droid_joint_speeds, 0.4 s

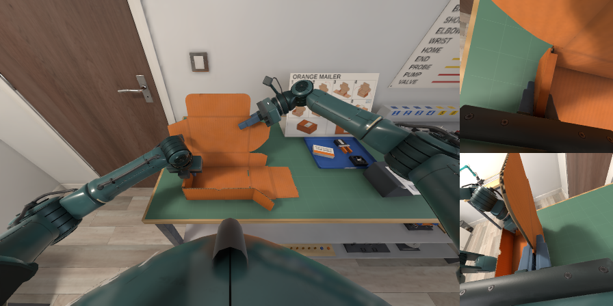R joints 75 32 -73 68 131 -67 -61, 553 -42 1050, -9 87 -49, 99 1 -15, 3. L joints 44 35 -57 107 38 -92 56, 479 152 873, 34 1 -94, 1 -100 -1, 10. Torso joints 424. Base. Head 0 45. Camera 106 0 1355, 71 0 -70, 0 -100 0

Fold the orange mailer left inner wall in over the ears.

[0.03, 0.02, 0.04, 0.03, -0.01, 0.02, 0.02, 1.00, 0.00, 0.00, 0.00, 0.01, 0.00, -0.01, 0.00, 1.00, -0.001, 0.000, 0.000, 0.000, 0.00, 0.00]
